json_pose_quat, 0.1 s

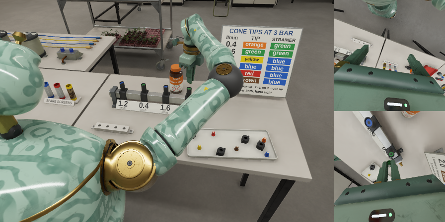R 565 -382 178, -1 1 -100, 87 -50 -1, 10. L 292 166 372, 1 1 -100, 0 100 1, 110. Base. Camera -195 -344 674, 75 6 -66, 5 -100 -4
{"right": {"position": [0.565, -0.382, 0.178], "rotation": [0.006, -0.865, -0.502, 0.002], "gripper": 0.010}, "left": {"position": [0.292, 0.166, 0.372], "rotation": [0.004, -0.001, 1.000, 0.003], "gripper": 0.110}, "base": [0.000, 0.000, 0.000]}

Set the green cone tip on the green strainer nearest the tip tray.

{"right": {"position": [0.576, -0.378, 0.173], "rotation": [0.004, -0.865, -0.502, 0.000], "gripper": 0.008}, "left": {"position": [0.291, 0.166, 0.372]}}
